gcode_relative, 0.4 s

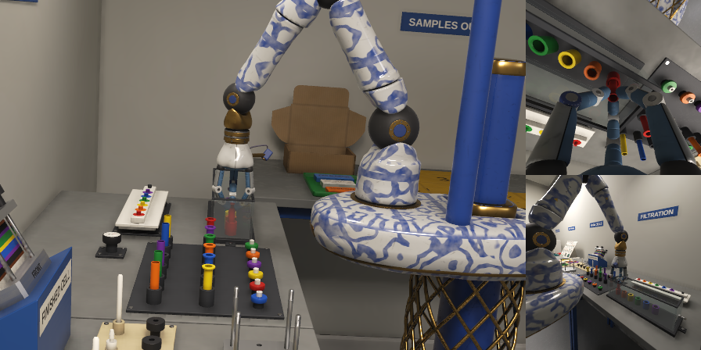R 405 -84 82, 0 0 -100, 0 100 0, 10, tips 0 -14 145, 11 6 146, -11 6 145. Base. Camera 450 1570 512, -7 -98 -21, -100 5 7

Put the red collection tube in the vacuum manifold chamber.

G91 G1 X0.3 Y0.0 Z-0.4 A0.0 B0.0 C0.0 S16.0
M100 (thumb) 0.0 -14.0 5.6
M100 (index) 16.8 9.3 8.3
M100 (middle) -16.1 9.7 8.4
